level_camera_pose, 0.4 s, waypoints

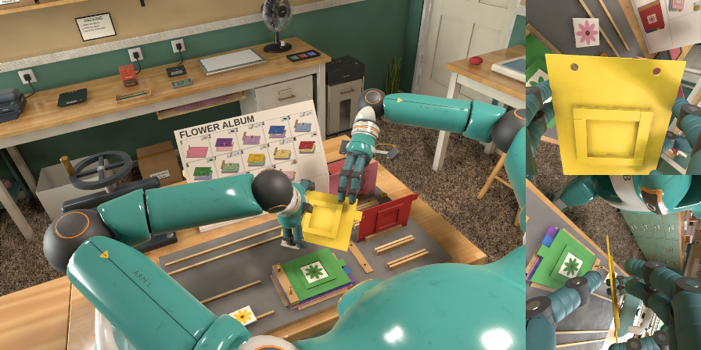R 135 542 634, -35 58 -74, -24 -82 -52, 22, tips 0 -20 145, 12 18 146, -12 19 147. L 37 575 627, 26 78 57, 31 -63 72, 112, tips 0 65 147, 12 -63 148, -12 -64 147. Base. Camera 1638, -6 59 81, 100 10 0
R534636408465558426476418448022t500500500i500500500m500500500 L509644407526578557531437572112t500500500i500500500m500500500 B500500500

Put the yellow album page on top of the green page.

R537632413466560428477420444022m500501500 L509645406525580555528440575097t500493502i500505501m500506501
